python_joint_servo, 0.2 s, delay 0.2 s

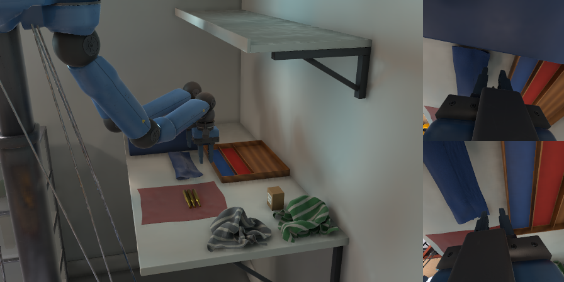R joints -37 30 71 0 -101 -48, 502 105 59, 0 0 -100, 100 -8 0, 26. L joints 9 13 97 0 -110 77, 502 282 59, 0 0 -100, 100 -7 0, 26. Torso joints 692. Base. Camera 71 -1374 709, 28 90 -35, 95 -30 -1
right.servo_j([-0.649, 0.519, 1.242, 0.000, -1.765, -0.842])
right.gripper.move(0.026)
left.servo_j([0.156, 0.223, 1.692, -0.001, -1.916, 1.341])
left.gripper.move(0.026)
torso.move(0.692)
base.move(0.000, 0.000, 0.000)

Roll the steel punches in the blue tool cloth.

right.servo_j([-0.668, 0.482, 1.284, -0.004, -1.763, -0.824])
right.gripper.move(0.017)
left.servo_j([0.161, 0.193, 1.715, -0.001, -1.909, 1.336])
left.gripper.move(0.017)
